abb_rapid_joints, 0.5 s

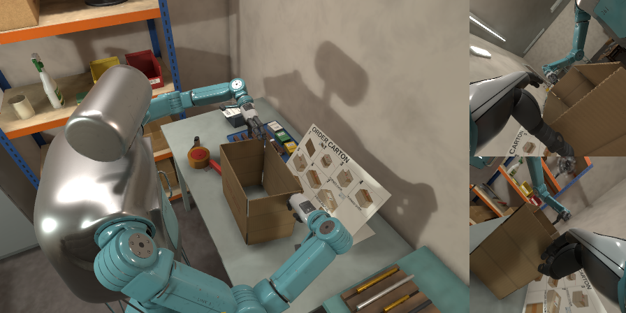R joints 49 22 -22 82 91 -86 -66, 512 -100 1026, 9 43 -90, -10 90 42, 10, tips 15 35 124, 21 59 126, 4 59 125. L joints 53 52 -38 84 131 -73 -76, 492 210 1079, 10 -58 -81, 0 81 -58, 96, tips 15 29 113, 21 -123 113, 4 -123 115. Torso joints 348. Base. Camera 192 -570 1795, 19 69 -70, 96 -29 -2
T_ROB_R: MoveAbsJ [48.6,22.4,-21.8,82.5,91.2,-86.3,-66.4], vmax, fine, tool0;
T_ROB_R: g_MoveTo 9.7;
T_ROB_R: Set_thumb [15.0,34.6,124.1];
T_ROB_R: Set_index [21.1,59.3,125.7];
T_ROB_R: Set_middle [4.3,59.2,125.5];
T_ROB_L: MoveAbsJ [53.5,51.9,-38.2,83.8,130.9,-73.1,-75.9], vmax, fine, tool0;
T_ROB_L: g_MoveTo 96.0;
T_ROB_L: Set_thumb [15.2,29.4,112.9];
T_ROB_L: Set_index [20.9,-122.7,112.8];
T_ROB_L: Set_middle [4.1,-123.1,114.6];
Set_torso [348.4];
Set_base [0.0,0.0,0.0];

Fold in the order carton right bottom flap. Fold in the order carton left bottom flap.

T_ROB_R: MoveAbsJ [48.5,22.1,-22.0,82.6,91.1,-86.2,-66.8], vmax, fine, tool0;
T_ROB_R: g_MoveTo 9.5;
T_ROB_R: Set_thumb [14.6,34.5,124.9];
T_ROB_R: Set_index [21.1,59.5,125.8];
T_ROB_R: Set_middle [4.3,59.1,125.5];
T_ROB_L: MoveAbsJ [53.1,51.9,-38.0,84.3,130.7,-72.6,-76.1], vmax, fine, tool0;
T_ROB_L: Set_thumb [15.1,29.8,112.9];
T_ROB_L: Set_index [20.7,-123.0,113.4];
T_ROB_L: Set_middle [4.2,-123.3,114.6];
Set_base [-0.1,0.0,0.0];
